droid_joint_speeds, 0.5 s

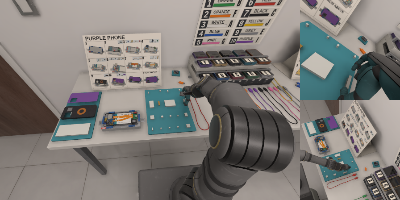R joints -44 3 -62 122 36 28 -35, 467 -62 38, -2 17 -99, 99 -12 -4, 28, tips 13 11 90, 13 68 92, 5 36 62. Torso joints 385. Base. Head -5 48. Camera 18 152 556, 67 -6 -74, -9 -100 0

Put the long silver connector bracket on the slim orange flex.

[0.09, 0.21, -0.08, -0.08, 0.42, 0.20, -0.43, 0.65, 0.000, 0.000, 0.000, 0.000, 0.000, 0.000, 0.000, 0.000, 0.000, -0.001, 0.000, 0.000, 0.000, 0.00, 0.00]
